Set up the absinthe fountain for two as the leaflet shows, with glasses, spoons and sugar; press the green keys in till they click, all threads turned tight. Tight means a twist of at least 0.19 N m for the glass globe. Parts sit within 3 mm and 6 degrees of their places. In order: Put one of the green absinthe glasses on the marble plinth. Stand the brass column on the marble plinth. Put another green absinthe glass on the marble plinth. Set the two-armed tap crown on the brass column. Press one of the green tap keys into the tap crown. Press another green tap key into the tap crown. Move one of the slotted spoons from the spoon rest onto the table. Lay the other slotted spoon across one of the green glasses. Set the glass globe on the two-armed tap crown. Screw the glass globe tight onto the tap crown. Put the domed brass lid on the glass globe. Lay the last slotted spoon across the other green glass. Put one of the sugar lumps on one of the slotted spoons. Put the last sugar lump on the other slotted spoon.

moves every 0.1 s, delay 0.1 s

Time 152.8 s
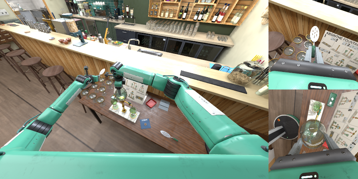C549 R475643372500600500516500599075e556588325 L416642418517551584598500480012e379621283

R501499499501551500500
R501499499501552500500
R501499499501552500500
R501499498501548500500e494511496
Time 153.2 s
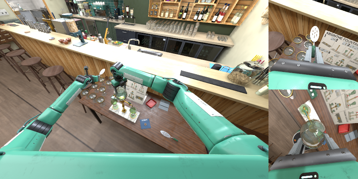C549 R475643372500600500581500558075e555592324 L416643418517551584598500480012e379621283

R501499498501530500500
hold
hold
R502499499500500500500
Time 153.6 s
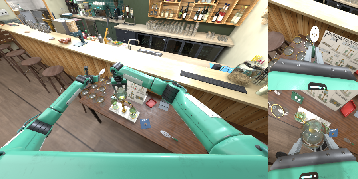C549 R475643372500600501599500515075e555595323 L416642418517551584598500480012e379621283

R501499499500501500500
R501499499500506500500
R501499499500511500500
R502499499500513500500
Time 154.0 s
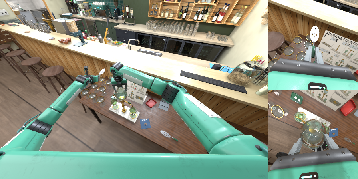C549 R475643372500600501599500512075e554595323 L416642418517551584598500480012e379621283

R502499499500513500500
R501499499500513500500
R501499498500513500500
R501499498501513500500
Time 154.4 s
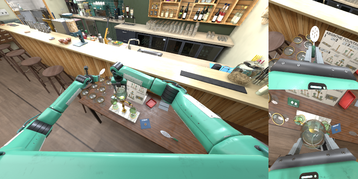C549 R475643372500600500600500492075e554596322 L416642418517551584598500480012e379621283

R501499499500513500500
R501499499500513500500
R502499498500514501500
R502499498500514501500
